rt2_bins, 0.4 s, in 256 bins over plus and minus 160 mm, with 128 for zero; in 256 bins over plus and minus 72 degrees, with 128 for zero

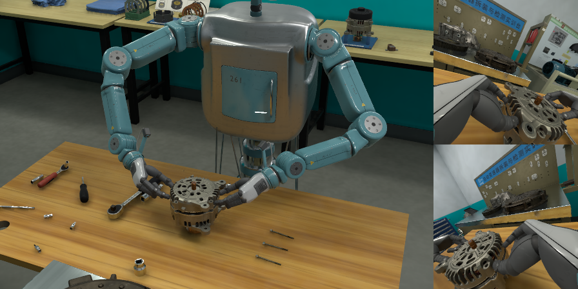R 584 -89 124, -11 89 -44, 99 13 0, 21, tips 15 22 125, 15 72 126, 6 43 74. L 564 65 125, 13 -89 -44, -99 -14 -1, 21, tips 15 -22 124, 15 -72 125, 6 -44 74. Base. Camera 1671 512 958, -81 -33 -48, -38 93 -1

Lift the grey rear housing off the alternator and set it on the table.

0 128 128 138 128 128 128 230 127 129 128 128 128 128 128 128 128 128 128 138 128 128 128 236 128 127 128 128 128 128 128 128 128 128 128 128
